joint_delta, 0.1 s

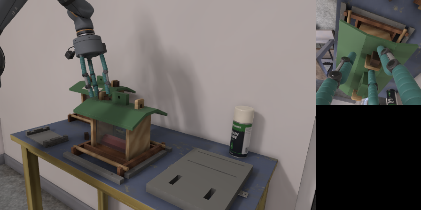R joints 12 -52 31 88 -40 80 30, 556 145 197, 12 -26 -96, 11 96 -25, 52. Torso joints 846. Base. Camera 295 -697 385, 51 82 -26, 86 -51 5

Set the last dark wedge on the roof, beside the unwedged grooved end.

R486511485486490535481500 B500500500
